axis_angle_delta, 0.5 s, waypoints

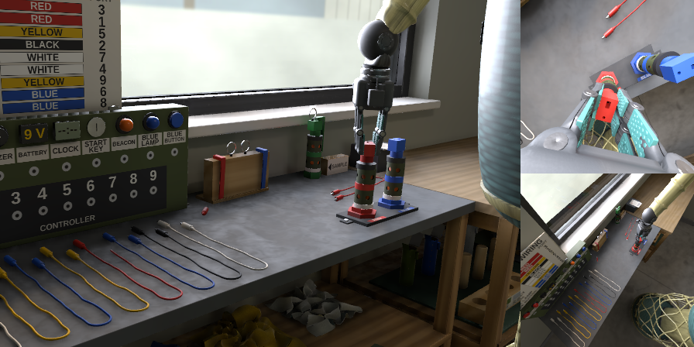R 535 -426 172, 1 0 -100, -83 -56 0, 23. Base. Camera 5 784 423, 54 -80 -24, -82 -57 5

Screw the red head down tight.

position: -0.1 0.1 0.0; rotation: 0.02 0.00 -1.00 34.4; gripper: 0.0
base: 0.0 0.0 0.0
